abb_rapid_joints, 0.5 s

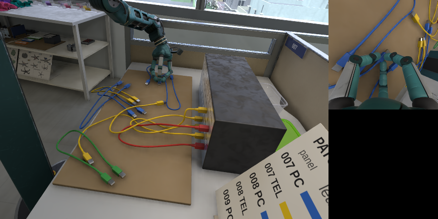R joints -16 24 47 -39 -67 -150, 449 -12 27, -39 -44 -81, -92 27 29, 12, tips 0 -16 152, 9 5 152, -14 8 152. Torso joints 762. Base. Camera -54 -687 442, 52 64 -57, 81 -59 7
MoveAbsJ [-15.6,24.4,47.0,-38.7,-67.0,-149.7], vmax, fine, tool0;
g_MoveTo 11.5;
Set_thumb [0.0,-15.9,151.5];
Set_index [9.2,5.3,151.7];
Set_middle [-13.5,7.8,151.6];
Set_torso [762.3];
Set_base [0.0,0.0,0.0];

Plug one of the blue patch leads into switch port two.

MoveAbsJ [-15.4,23.4,49.0,-38.1,-67.6,-150.5], vmax, fine, tool0;
g_MoveTo 24.3;
Set_thumb [0.0,-21.0,152.6];
Set_index [17.8,10.1,153.0];
Set_middle [-17.9,10.6,152.9];
